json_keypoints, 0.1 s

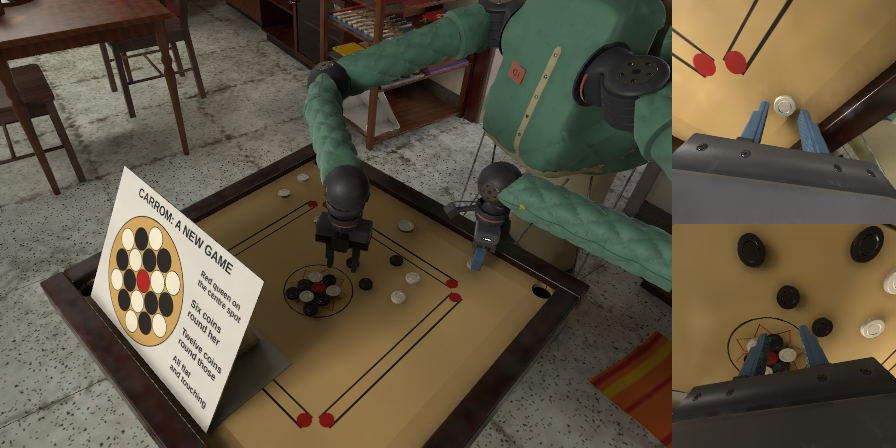R 766 233 40, 1 0 -100, -80 60 -1, 42. L 468 317 28, 1 0 -100, -64 -77 0, 42. Base. Camera 1083 917 819, -30 -69 -66, -92 38 2
{"right": {"points": [765.2, 233.5, 160.3, 791.4, 214.5, 40.6, 741.5, 251.9, 40.0]}, "left": {"points": [467.5, 317.2, 148.0, 448.9, 293.1, 27.9, 488.1, 340.7, 28.1]}, "base": [0.0, 0.0, 0.000]}

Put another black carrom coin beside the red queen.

{"right": {"points": [737.9, 215.4, 153.5, 763.1, 196.3, 33.6, 713.2, 233.7, 33.4]}, "left": {"points": [467.7, 317.4, 147.9, 449.1, 293.3, 27.8, 488.2, 340.9, 28.0]}, "base": [0.0, 0.1, 0.000]}
